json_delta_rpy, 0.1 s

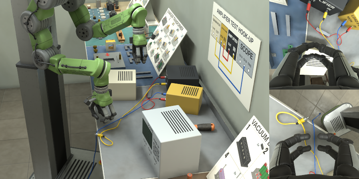R 305 -268 49, 0 0 -100, -86 52 0, 17, tips 18 -16 130, 18 16 131, -18 16 131, -18 -16 130. L 374 139 156, 9 -15 -98, 52 -84 18, 0, tips 18 6 142, 18 -4 143, -18 -4 142, -18 5 142. Base. Camera 806 -1637 1014, -22 84 -49, 97 25 0

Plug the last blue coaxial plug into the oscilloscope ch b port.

{"right": {"position": {"x": -0.7, "y": 1.5, "z": -12.0}, "rotation": {"roll": -0.8, "pitch": -1.0, "yaw": 0.0}}, "left": {"thumb": {"thumb_x": 0.0, "thumb_y": 7.1, "thumb_z": 3.5}, "index": {"index_x": 0.0, "index_y": -9.1, "index_z": 6.5}, "middle": {"middle_x": 0.0, "middle_y": -9.1, "middle_z": 6.1}, "ring": {"ring_x": 0.0, "ring_y": 9.6, "ring_z": 6.1}}}
